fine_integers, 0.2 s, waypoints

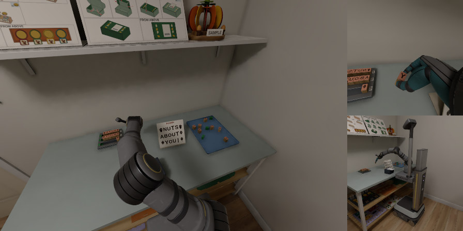R 628 173 156, 33 44 -84, 80 -61 0, 11, tips 13 23 104, 13 55 105, 6 38 53. Base. Camera 20 128 676, 74 -28 -61, -36 -93 0
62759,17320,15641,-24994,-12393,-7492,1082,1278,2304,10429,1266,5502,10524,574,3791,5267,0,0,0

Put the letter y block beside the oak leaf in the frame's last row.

65517,23601,12660,-22811,-15862,-6087,0,1373,3196,10223,1374,4686,10327,575,3793,5259,3,13,-1
